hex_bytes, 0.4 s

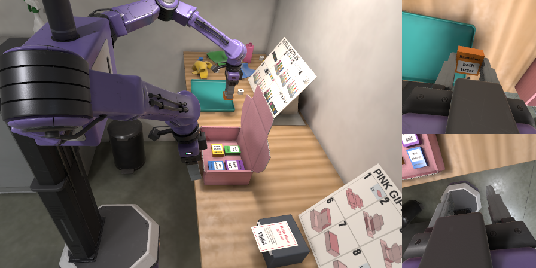R 24 576 508, 22 98 2, 7 0 -100, 60. L 180 673 1063, 0 100 0, 6 0 -100, 44. Base. Camera 1632, 5 66 75, 100 -7 0

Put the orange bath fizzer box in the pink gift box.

8008008008008008005C36BDA5177B7FF7FE7E4A38800800800
